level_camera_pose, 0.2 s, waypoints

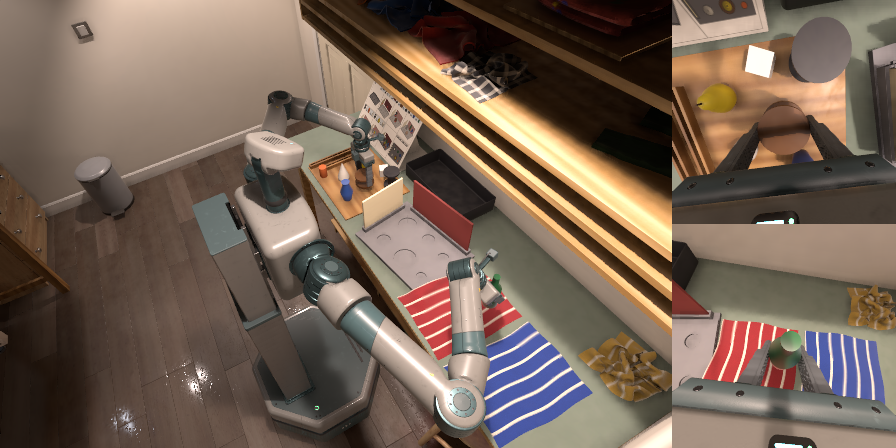R 357 1146 679, 50 83 24, 44 0 -90, 47. L -16 1258 1363, 0 100 -1, 44 0 -90, 83. Base. Camera 1318, -8 75 66, 99 11 0
R589787420550583524544500410047 L496815591500600499544500410083 B500500500

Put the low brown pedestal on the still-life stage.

R589786420550583524544500410041 L496803591500600500544500410076
